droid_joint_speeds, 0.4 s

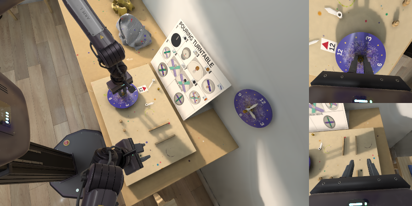R joints 69 74 -98 135 -40 -52 -54, 431 -221 124, 61 1 -79, 2 -100 0, 39. L joints 102 20 -130 100 -53 5 -88, 447 101 60, 0 0 -100, -97 -25 0, 17. Torso joints 789. Base. Camera 390 -301 767, 24 36 -90, 91 -42 7

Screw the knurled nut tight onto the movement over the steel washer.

[0.00, 0.00, -0.01, 0.00, 0.02, 0.00, -0.01, 0.64, -0.02, 0.03, 0.02, 0.01, 0.00, -0.02, -1.03, 0.92, 0.002, 0.000, 0.000, 0.000]
